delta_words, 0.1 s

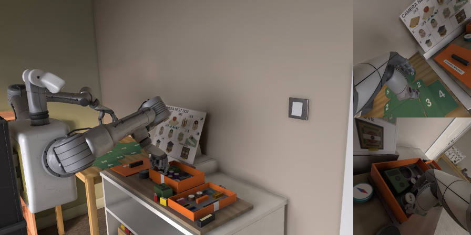R -110 594 1471, -2 100 1, 90 2 -44, 27, tips 14 21 134, 16 80 135, 7 48 71, -11 46 63. L -430 429 1801, 0 100 0, -83 0 -56, 54, tips 13 -16 134, 25 -86 135, 6 -86 135, -11 -87 131. Base. Camera 665, -1 21 98, 100 4 0

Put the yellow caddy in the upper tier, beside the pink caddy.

R up 14 near 1 open 1t500499500i500500500m500500507r500499506 L right 0 open 1t500500500i500500500m500500500r500500500 B500500500
